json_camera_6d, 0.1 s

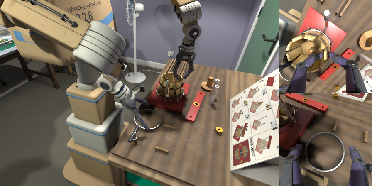R 33 97 736, 64 63 45, -4 61 -79, 126, tips 0 -75 146, 0 74 147. L 215 -82 853, -3 78 62, 98 -11 18, 18, tips 0 18 145, 0 -16 146. Base. Camera 1394, 0 -79 -61
{"right": {"position": [0.033, 0.097, 0.736], "rotation": [0.768, -0.488, -0.416, -0.043, 0.608, -0.793], "gripper": 0.126, "thumb": [0.000, -0.075, 0.146], "index": [0.000, 0.074, 0.147]}, "left": {"position": [0.215, -0.082, 0.853], "rotation": [-0.212, -0.613, 0.762, 0.977, -0.112, 0.182], "gripper": 0.018, "thumb": [0.000, 0.018, 0.145], "index": [0.000, -0.016, 0.146]}, "base": [0.000, 0.000, 0.000]}

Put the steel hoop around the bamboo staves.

{"right": {"position": [0.033, 0.097, 0.736], "rotation": [0.778, -0.477, -0.410, -0.043, 0.610, -0.791], "gripper": 0.126, "thumb": [0.000, -0.075, 0.146], "index": [0.000, 0.074, 0.147]}, "left": {"position": [0.215, -0.085, 0.851], "rotation": [-0.212, -0.612, 0.762, 0.977, -0.112, 0.182], "gripper": 0.024, "thumb": [0.000, 0.022, 0.145], "index": [0.000, -0.021, 0.146]}, "base": [0.000, 0.000, 0.000]}
